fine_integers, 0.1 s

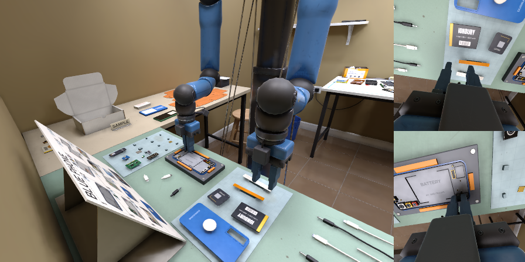R 400 -66 836, 0 0 -100, -1 -100 0, 8. L 451 282 903, 0 0 -100, 0 -100 0, 34. Base. Camera 834 442 1252, -61 -64 -46, -70 71 -6
40038,-6604,83561,31393,-85,-36,843,45066,28169,90266,-31403,-18,-65,3400,0,0,0

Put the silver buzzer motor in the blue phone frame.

40053,-6598,83533,31397,-75,-28,2343,45075,28182,90257,-31405,-17,-63,3400,3,-1,-1
